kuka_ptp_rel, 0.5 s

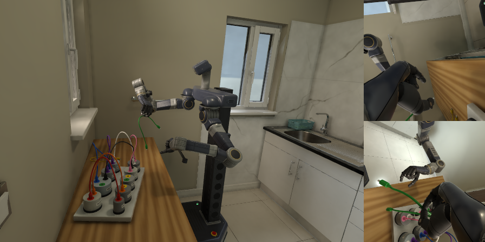R joints 10 85 -48 73 100 -99 -62, 459 41 1169, 21 15 -97, -57 82 0, 0, tips 18 39 106, 19 52 107, 6 45 63, -10 43 56, -22 42 51. L joints 99 51 -93 112 114 -83 -142, 349 173 980, 60 -59 -54, 70 72 0, 25, tips 15 -19 124, 15 -74 125, 6 -43 74, -10 -40 66, -21 -39 59. Torso joints 601. Base. Camera 620 1343 1504, -29 -92 -26, -96 29 6

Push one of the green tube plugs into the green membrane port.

R: PTP_REL {A1 -0.30, A2 0.17, A3 -0.08, A4 -0.34, A5 -0.08, A6 0.04, A7 -0.02}
R: GRIP(0.1)
L: PTP_REL {A1 0.14, A2 0.00, A3 0.04, A4 -0.24, A5 0.17, A6 -0.23, A7 -0.28}
L: GRIP(24.4)
SET_base({forward 0.0, left 24.7, turn_left -0.11})
